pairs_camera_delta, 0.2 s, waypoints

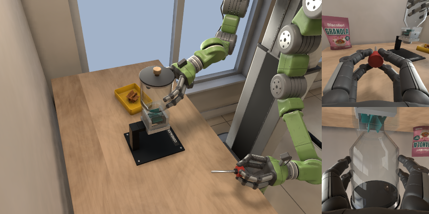R -9 -52 863, -78 60 -17, 56 57 -60, 105, tips 18 -62 148, 18 59 147, -18 59 147, -18 -62 147. L 259 211 818, -100 0 -8, -6 -67 74, 10, tips 20 13 145, 18 -13 146, -18 -10 145, -18 12 145. Base. Camera 1559, 5 -75 -66

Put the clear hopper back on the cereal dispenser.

R: position x=+0 y=+1 z=+1 rotation rx=+0.1 ry=+0.0 rz=-0.1 grip=+3 thumb thumb_x=+0 thumb_y=-2 thumb_z=+0 index index_x=+0 index_y=+2 index_z=+0 middle middle_x=+0 middle_y=+2 middle_z=+0 ring ring_x=+0 ring_y=-1 ring_z=+0 | L: position x=+0 y=+0 z=+0 grip=-10 thumb thumb_x=-2 thumb_y=-17 thumb_z=-8 index index_x=+0 index_y=+28 index_z=-15 middle middle_x=+0 middle_y=+25 middle_z=-14 ring ring_x=+0 ring_y=-26 ring_z=-14 | base forward=+0 left=-1 turn_left=+0.0
